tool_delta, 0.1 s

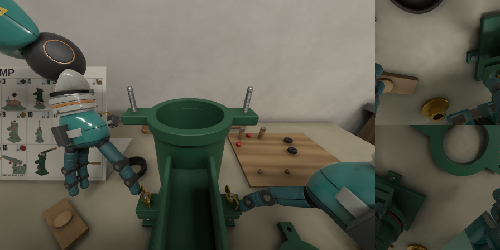R 127 229 61, -31 95 -1, 45 14 -88, 126, tips 0 -73 146, 12 74 147, -12 74 147. L -163 236 170, 19 93 -30, 95 -25 -19, 126, tips 0 70 147, 12 -74 147, -12 -74 147. Base. Head 0 30. Camera 310, 0 50 87, 100 0 0

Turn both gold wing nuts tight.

R488499504500500499500t500502501i500500500m500500500 L509508501500500499500t500503499i500499500m500501500 B500500500
